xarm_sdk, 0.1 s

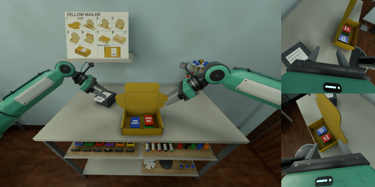R 512 -141 1007, 21 63 -75, 93 -36 -4, 69. L 598 214 982, 14 -66 -74, -97 -23 2, 60. Base. Head 0 35. Camera 142 0 1299, 82 0 -58, 0 -100 0
right.set_servo_cartesian([512.4, -141.3, 1007.5, -177.0, -41.5, 66.9])
right.set_gripper_position(533)
left.set_servo_cartesian([597.6, 213.5, 982.2, 178.2, -42.2, -75.5])
left.set_gripper_position(462)
base.move(0.0, 0.0, 0.0)
head.move(-0.1, 34.9)

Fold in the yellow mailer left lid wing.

right.set_servo_cartesian([521.3, -155.8, 1025.7, -179.1, -44.0, 82.9])
left.set_servo_cartesian([615.4, 194.0, 987.9, 179.9, -45.1, -87.8])
head.move(-0.2, 35.0)
